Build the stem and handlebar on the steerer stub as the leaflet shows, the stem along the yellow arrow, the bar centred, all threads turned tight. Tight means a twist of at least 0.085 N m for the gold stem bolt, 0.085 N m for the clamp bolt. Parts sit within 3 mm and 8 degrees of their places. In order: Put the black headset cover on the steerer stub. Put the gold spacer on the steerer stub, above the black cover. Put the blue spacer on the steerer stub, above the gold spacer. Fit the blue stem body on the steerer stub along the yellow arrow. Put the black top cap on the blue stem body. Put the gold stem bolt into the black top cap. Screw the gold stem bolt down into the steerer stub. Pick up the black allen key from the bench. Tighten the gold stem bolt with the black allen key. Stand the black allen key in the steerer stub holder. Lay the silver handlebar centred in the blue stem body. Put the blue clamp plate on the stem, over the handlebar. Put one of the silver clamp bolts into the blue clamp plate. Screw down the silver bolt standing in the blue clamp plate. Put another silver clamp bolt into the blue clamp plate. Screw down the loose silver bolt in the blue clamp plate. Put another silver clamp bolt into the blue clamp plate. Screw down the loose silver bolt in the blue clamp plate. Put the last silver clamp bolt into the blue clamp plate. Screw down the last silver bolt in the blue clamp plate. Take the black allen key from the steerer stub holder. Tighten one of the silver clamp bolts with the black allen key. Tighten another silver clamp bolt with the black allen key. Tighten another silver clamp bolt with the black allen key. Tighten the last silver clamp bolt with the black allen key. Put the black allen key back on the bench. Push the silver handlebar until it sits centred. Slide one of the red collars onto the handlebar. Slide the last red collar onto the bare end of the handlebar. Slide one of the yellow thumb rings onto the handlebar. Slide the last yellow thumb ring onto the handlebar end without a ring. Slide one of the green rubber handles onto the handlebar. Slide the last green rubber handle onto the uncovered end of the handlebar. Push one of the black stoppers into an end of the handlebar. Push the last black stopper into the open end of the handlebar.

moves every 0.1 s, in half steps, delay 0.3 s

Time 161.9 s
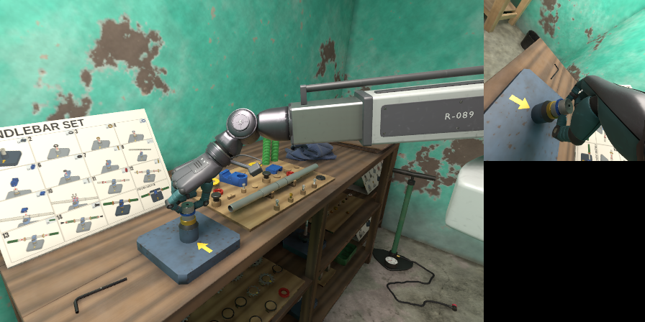C521 R470584391476596516422491438009t517527604i517569605m507533575r492529568l483531561e526533398

Rt500499500i500501500r500500501l500500501
hold
Rt500498500i500501500m500500501
Ri500501500
Rt499497500i499503500
Rt499494502i499507500m500501503r500500503l500500502
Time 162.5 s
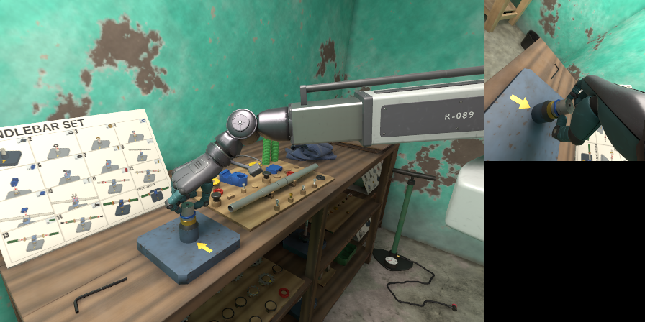C521 R470585391476596516422491438011t517526604i517570605m506533576r492529569l483531561e526533398

Rt499493502i499507499m500502506r499500503l500501504
Rt500495502m500502508l500501505
Rm500502506r499501503l500501504
Rm500502504r500501503l500501504
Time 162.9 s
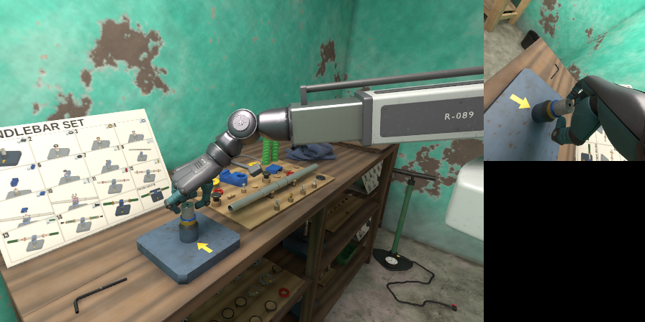C521 R470585391476596517422491438020t516520606i516577605m506534579r492529571l482531563e526533398

R501496501m500501502r500501503
R501480501r500501503
R500460503m500500501l500501502
R500452503l500501502
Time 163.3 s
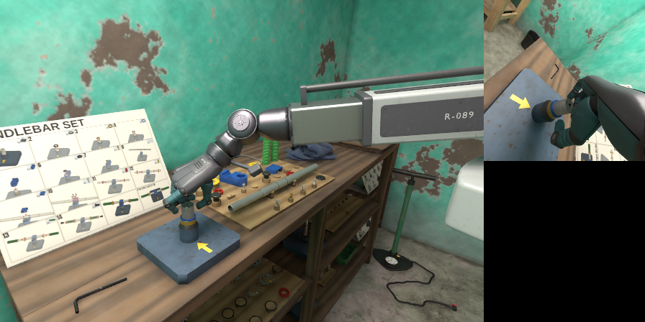C521 R470584391476596517422491438024t516518607i516579605m506536586r492530576l482532568e526533398

R500456503
R500472503
Rl500500501
hold
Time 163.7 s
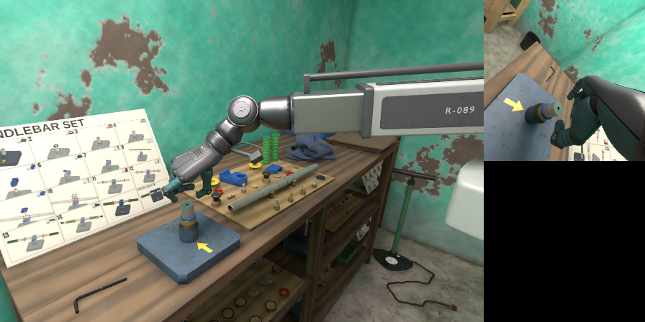C521 R470575391476596517422491438025t516518607i516579605m506536586r492531578l482533569e526526398

hold
Ri500500502m500501501
Rt501495506i501506509m499506511
Rt503487512i502516514m498523527
Rt501478514i505523511m499552534
Rt496478509i505515506m501559525
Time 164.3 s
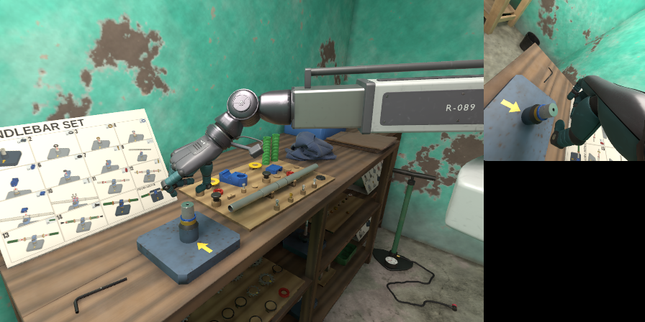C521 R470574391476596517422491438025t516518607i516579606m506536587r492531578l482532570e526525398

Rt499486504i505506502m502540511
Rt500493500i503502500m502524500
Rt502497500i502503500
Rt499498500m500506499
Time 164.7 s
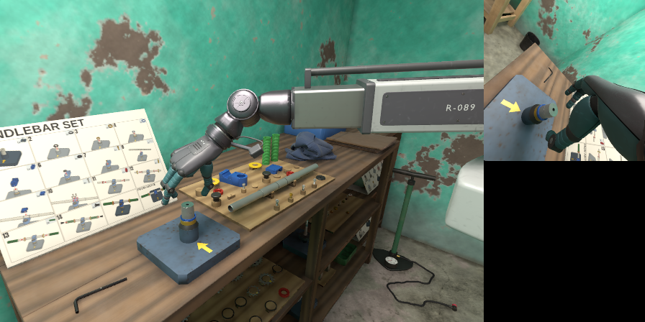C521 R470574391476596517422491438086t516495622i521601619m505590624r492531578l482532570e526525398

R505494517499498499500t498504500i501499501m500496500
R513486540499496499500t498509500i500494502m500491500
R520482569499494496500t499512500i500491503m500488500
R528480592496492493500t500511500i500490503m500489500
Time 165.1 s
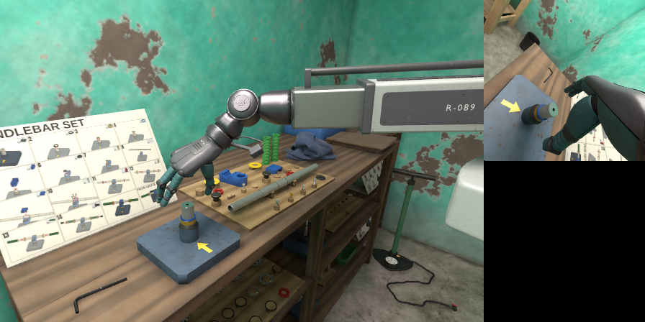C521 R470574391476596516422491438093t516490622i524604619m506605623r492531578l482532570e527524399

R529482604495488491500t500511500i500490502m500489500
R530488609495486489500t500510500i500489501m500494500
R532494610496486487500i500496501m500495500
R532498610496486487500t500499500i500496500m500496500
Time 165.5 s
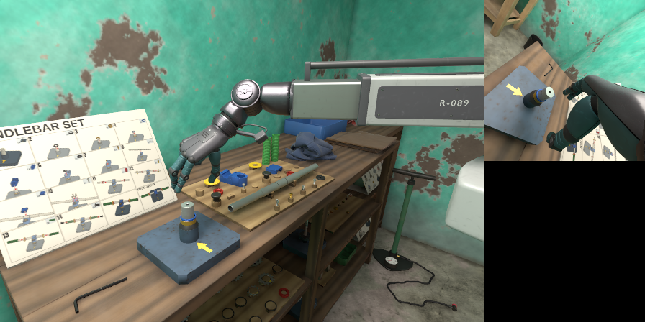C521 R475570407479597513425492434074t515503622i524593622m506591623r492531578l482532570e528520417

R532500610493486487500t500499500i500497500
R532500610493486487500t500500499
R533502609495486486500t500502500i500501500
R533504609496486487500t500504500i500498500m500497500r500500499l501500500
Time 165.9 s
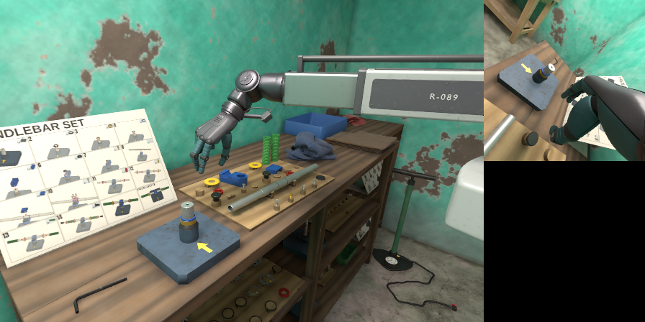C521 R483569430486599507433496426060t515510622i524585623m506584623r492531578l482532570e528518441

R530516606496486487500t500499500i500499500m500499500r499500500l501500501
R529534601498488489500t500500499i500501500r499500500
R525552591497490491500t500501500i500501500m500501500l500500501
R523568577497492494500t500501500m500501500
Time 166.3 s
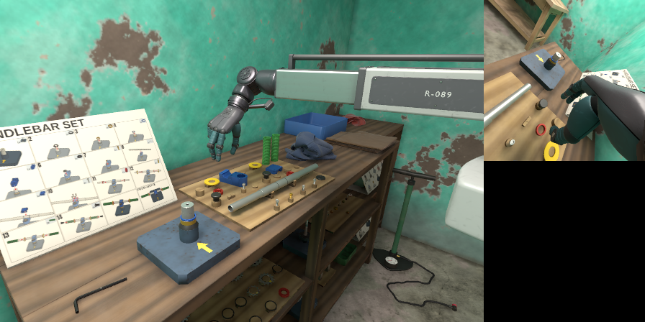C521 R490570453494600502441498419056t515512622i524583623m506582623r492531578l482532570e527519465

R518570557499496496500i500499500r501500499
R510564531500498497500
R504544513
R503518506501500499500
